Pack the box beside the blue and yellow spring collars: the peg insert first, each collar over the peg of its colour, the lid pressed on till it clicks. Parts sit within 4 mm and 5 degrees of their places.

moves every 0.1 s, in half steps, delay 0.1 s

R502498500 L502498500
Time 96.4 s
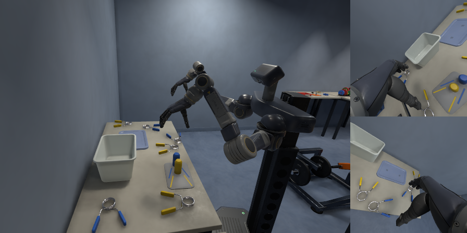C520 R516579583500600500400500506096t515488623i521606624m504606625r487607622l472604602e583584615 L506583448500600500600500494096t515512623i521394624m504394625r487393622l472396602e567583399

R502496500 L502496500
R504486500e498488498 L504486500e498488500
R504472498e498474500 L504472500e500474500
R504462498e500462500 L504462498e500462500
R504454500e498456498 L502454498e498456502
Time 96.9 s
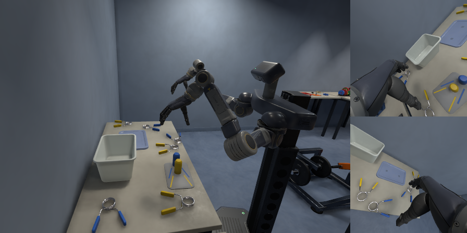C520 R516574583500600500400500506096t515488623i521606624m504606625r487607622l472604602e583581615 L506578448500600500600500494096t515512623i521394624m504394625r487393622l472396602e567580399

R502442500e496448494 L502444500e496450506
R502452500e496456496 L502452500e496456504
R502458500e498460498 L502458500e498460502
R502462500e498462500 L502462500e498462502
R502458500e498460498 L504458500e498460502
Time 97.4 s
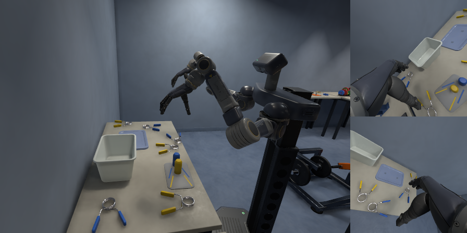C520 R516561583500600500400500506096t515488623i521606624m504606625r487607622l472604602e583568614 L506565448500600500600500494096t515512623i521394624m504394625r487393622l472396602e567567400

R504460500e498462498 L504460500e498462502
R504464498e498464500 L504464500e498464500
R502462498e500462500 L502462500e498462500
R502456500e498456498 L502456500e498458502
R504456500e498460498 L502458500e498460502
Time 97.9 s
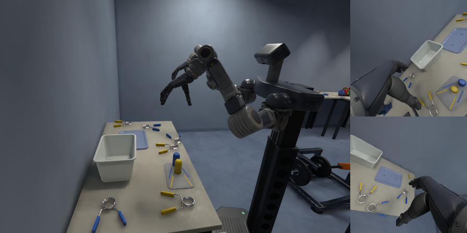C520 R516550582500600500400500506096t515488623i521606624m504606625r487607622l472604602e583557614 L506554448500600500600500494096t515512623i521394624m504394625r487393622l472396602e567556400

R504460500e498462498 L504460500e498462500
R502464500e500464500 L504462500e500462500
R502470500e500468500 L502470500e500468498
R502480500e500478502 L502480500e500480498
Re498494500
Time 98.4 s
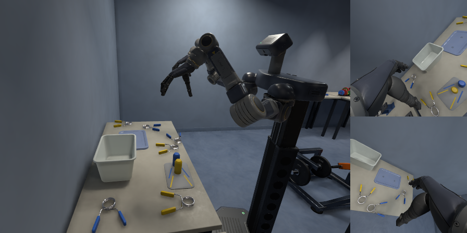C520 R516540583500600500400500506096t515488623i521606624m504606625r487607622l472604602e583547615 L506545448500600500600500494096t515512623i521394624m504394625r487393622l472396602e567545399

hold
hold
hold
hold
hold
Le485520513
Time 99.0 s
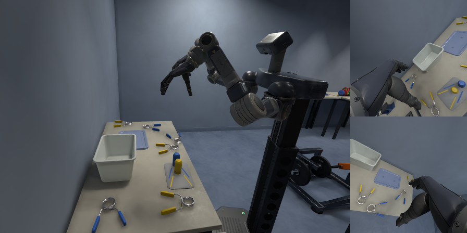C520 R515540583500600500400500506096t515488623i521606624m504606625r487607622l472604602e583546615 L506544448500600500600500494096t515512623i521394624m504394625r487393622l472396602e567544399

R504498500 Le471536525
L502500500e469534531
Le481520521
hold
hold
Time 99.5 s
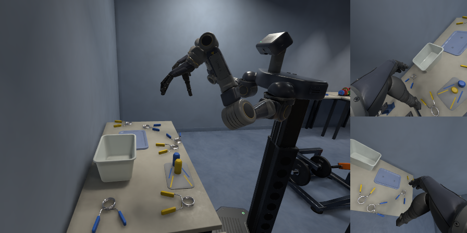C520 R515540583500600500400500506096t515488623i521606624m504606625r487607622l472604602e583546615 L506544448500600500600500494096t515512623i521394624m504394625r487393622l472396602e562551404

hold
hold
hold
Re486508491
Re475520483
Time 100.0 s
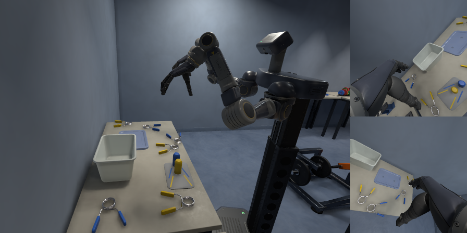C520 R516540583500600500400500506096t515488623i521606624m504606625r487607622l472604602e582547614 L506544448500600500600500494096t515512623i521394624m504394625r487393622l472396602e562551404

R502498498e469528477
Re473524479
hold
hold
hold
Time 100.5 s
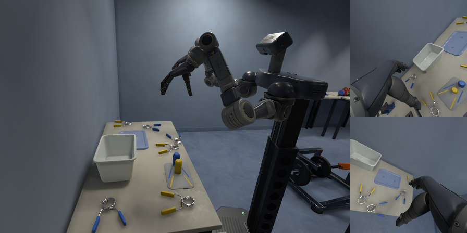C520 R515540582500600500400500506096t515488623i521606624m504606625r487607622l472604602e577551611 L506544448500600500600500494096t515512623i521394624m504394625r487393622l472396602e562551404

B503501503
B511503509
B521505516
B530508523
B538510529
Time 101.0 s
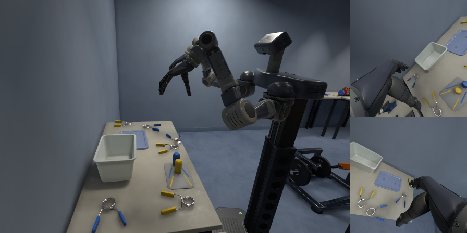C520 R505540576499600500400499502096t515488623i521606624m504606625r487607622l472604602e564551606 L501544441500600499600500498096t515512623i521394624m504394625r487393622l472396602e558551399

B544512533
B546513535
B547513536
B546513536
B543512534
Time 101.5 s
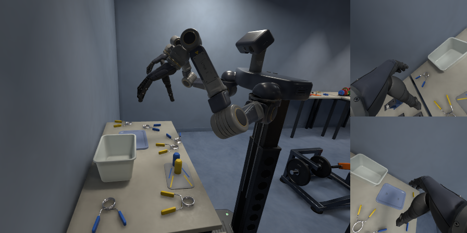C520 R469540549500600500401500488096t515488623i521606624m504606625r487607622l472604602e525551588 L484544415501600500599499512096t515512623i521394624m504394625r487393622l472396602e547551382

B537510529
B530508524
B522506518
B513503510
hold
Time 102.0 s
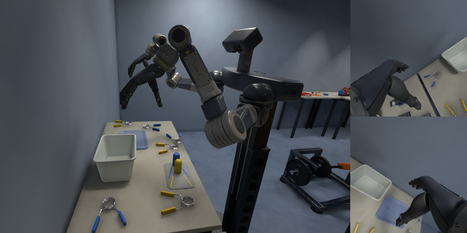C520 R450540530500600500402500480096t515488623i521606624m504606625r487607622l472604602e503551574 L476544397501600500598499520096t515512623i521394624m504394625r487393622l472396602e542551371

hold
hold
hold
hold
hold
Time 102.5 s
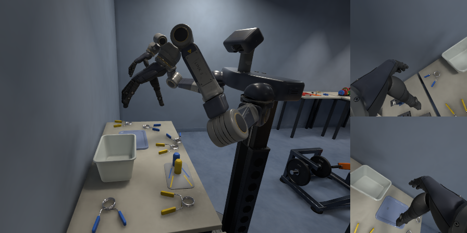C520 R451540531500600500402500480096t515488623i521606624m504606625r487607622l472604602e503551574 L477544399500600500598500520096t515512623i521394624m504394625r487393622l472396602e542551371

hold
R506498502
hold
hold
R519524485500492500500t500506501i500494501m500493500r500493500l500495503e511514518
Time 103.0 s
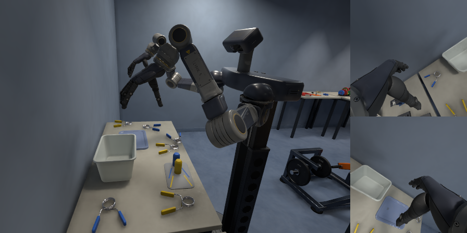C520 R451540531500600500402500480096t515488623i521606624m504606625r487607622l472604602e503551574 L477544399500600500598500520096t515512623i521394624m504394625r487393622l472396602e542551371

R537552468500482500500t500512501i500488501m500488500r500488500l500491505e522524533
R548568462500474500500t500512501i500487501m500488500r500488500l500491504e530530543
R554574457500470500500t500506500i500495500m500495500r500495500l500496502e536524548
R558578455500468500500t500504500i500497500m500495500r500496500l500498501e534534539
R558578455498468500500t500507501i500497500m500498500r500497500l501498501e521554519
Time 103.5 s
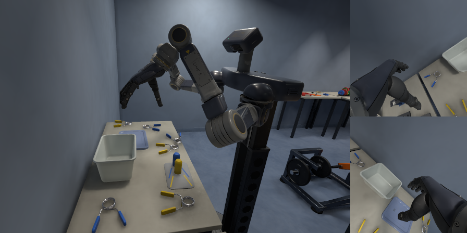C520 R462557522500600501408500460078t515500624i521593626m504594625r488594622l472596607e510556584 L477544399500600500598500520096t515512623i521394624m504394625r487393622l472396602e542551371

R554576455498466498500t500502500i500498500m500497500l501499500
R552574458500464498500t500507500i500498500l500498501
R550570460500464500500t500498500i500501500m500499500
R548566462500464500500t500498500
R546560464500464500500i500501500
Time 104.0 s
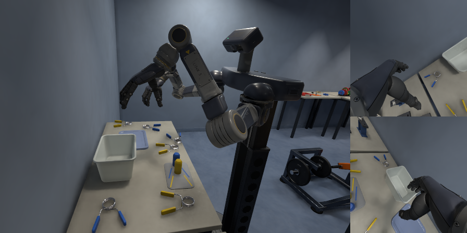C520 R476577510500600500427500432070t515505625i521591626m504591625r488591622l472592608e514573585 L477544398501600500598500520096t515512623i521394624m504394625r487393622l472396602e542551371

R542556466498464500500e514548493
R539554470500464500500
R539552470500464500500
R537548470498464500500
R533546474500464500500
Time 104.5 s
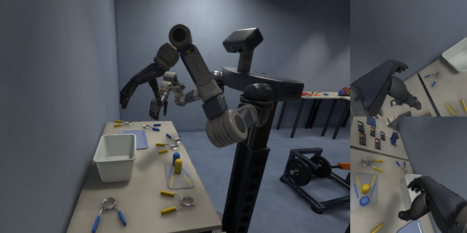C520 R487593500500600500455500411073t515503625i521591626m504591625r488591622l472592608e518587583 L477544399500600500598500520096t515512623i521394624m504394625r487393622l472396602e542551371

R531544477500464500500
R531540477500464500500
R529538479500464500500
R527536479500464500500e501514488
R525534481500464500500
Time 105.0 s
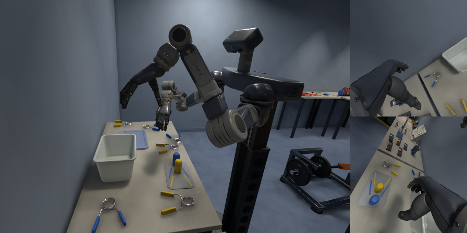C520 R495605494500600500489500401073t515503625i521591626m504591625r488591622l472592608e520596579 L477544398500600500598500520096t515512623i521394624m504394625r487393622l472396602e542551371

R525532483500464500500
R525532483500464500500
R523530483500464500500
R523528483500464498500
R523528483500464500500
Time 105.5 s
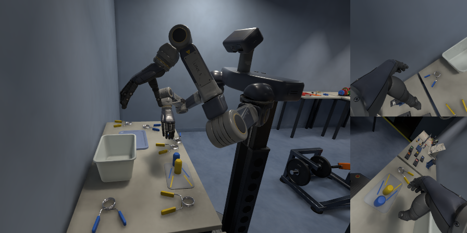C520 R501614488500600500524500403073t515503625i521591626m504591625r488591622l472592608e520599575 L477544398500600500598500520096t515512623i521394624m504394625r487393622l472396602e542551371

R523530483500464500500
R523530483500464500500e487502483
R523530483498466500500e485500481
R523530485500466500500
R523530485500464500500
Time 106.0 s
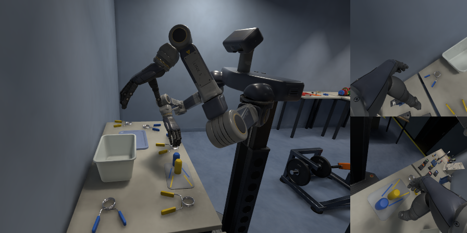C520 R507623483500600500556500417073t515503625i521591626m504591625r488591622l472592608e516600569 L477544398500600500598500520096t515512623i521394624m504394625r487393622l472396602e542551371

R521530483500464500500
R523532483500464500500
R523534483500464500500
R521538485500466500500
R519542487500470500500
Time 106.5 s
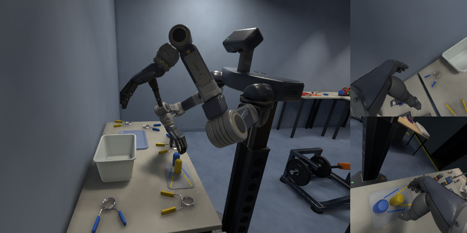C520 R513634478500600501583500444073t515503625i521591626m504591625r488591622l472592608e511601559 L477544398500600500598500520096t515512623i521394624m504394625r487393622l472396602e542551371

R516544489498476500500e495504480
R512542493498484500500
R508524498500492500500
hold
R502500502
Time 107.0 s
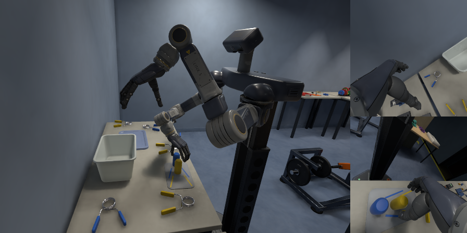C520 R516642476500600500590500456073t515503625i521591626m504591625r488591622l472592608e511603556 L477544398500600500598500520096t515512623i521394624m504394625r487393622l472396602e542551371

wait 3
R502498502
hold
R502498502
hold
hold
R500526500t500503500i500496500m500495500r500495500l500495501
R498554498500500502500
R500556498t500503500i500496500m500495500r500495500l500494501
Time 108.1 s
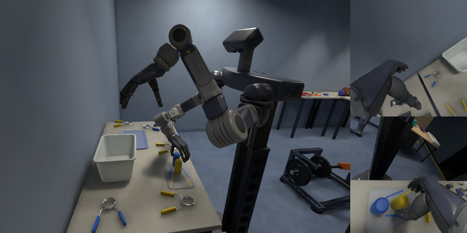C520 R515646476500600500590500456069t515505625i521589626m504588625r488589622l472589609e513605556 L477544398500600500598500520096t515512623i521394624m504394625r487393622l472396602e542551371

R502544500t500503500i500496500m500495500r500495500l500495500
R502524502t500503500i500496500m500495500r500495500l500495500
Rt500503500i500496500m500495500r500495500l500496500
R502500502t500503500i500496500m500495500r500495500l500496500
Rt500503500i500495500m500495500r500495500l500496500
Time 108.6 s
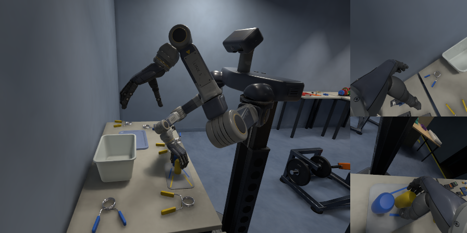C520 R515654476499600500590501456058t515509625i521583626m504581625r488581622l472581609e515607555 L477544398500600500598500520096t515512623i521394624m504394625r487393622l472396602e542551371

Rt500504500i500495500m500495500r500495500l500496500
Rt500504500i500495500m500495500r500495500l500496500
Rt500504500i500495500m500495500r500495500l500495500
Rt500505500i500495500m500495500r500495500l500496500
Rt500505500i500494500m500495500r500495500l500495500
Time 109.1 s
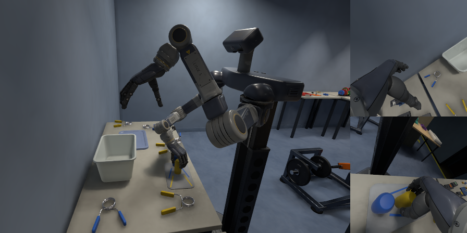C520 R515654476499600500590501456046t515514625i521576626m504574625r488574622l472575609e515607555 L477544398500600500598500520096t515512623i521394624m504394625r487393622l472396602e542551371

Rt500505500i500494500m500500499r500495500l500495500
Rt500501500i500494500m500501500r500495500l500495500
Rt500502500i500499500m500499500r500495500
Rt501516497i500492498m500494499r500497500
Rt502530492i500486496m500491498l501499500
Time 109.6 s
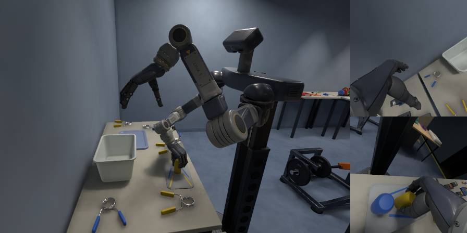C520 R515654476499600500590501456039t515517625i521571626m504572626r488566622l472568609e515607555 L477544398500600500598500520096t515512623i521394624m504394625r487393622l472396602e542551371

Rt503538487i499481494m500489497
R502494502i499481494
R502476502t503537487i499478493m501486495r500498500l500498500
R502454502t503536488e482480501
R502432500l500498500e476472501
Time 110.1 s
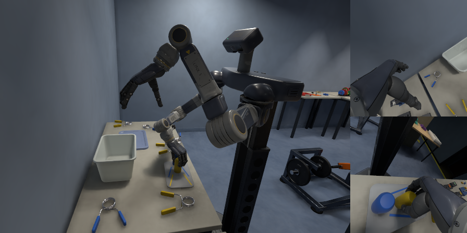C520 R515651476500600500590500455035t515521624i521570626m504571626r488564622l473566609e514606556 L477544398500600500598500520096t515512623i521394624m504394625r487393622l472396602e542551371

R502416500e474470497
R504418502e476472495
R504432502e478474495
R502460502
hold
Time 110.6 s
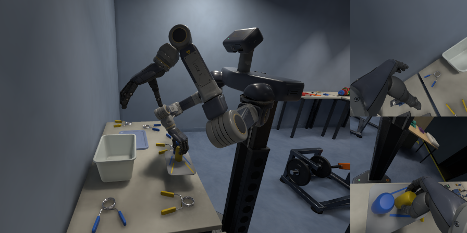C520 R515631476499600500590501456035t515521624i522570626m504571626r488563622l473565609e508599555 L477544398500600500598500520096t515512623i521394624m504394625r487393622l472396602e542551371

hold
hold
hold
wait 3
R502464502
R498430500500504500500
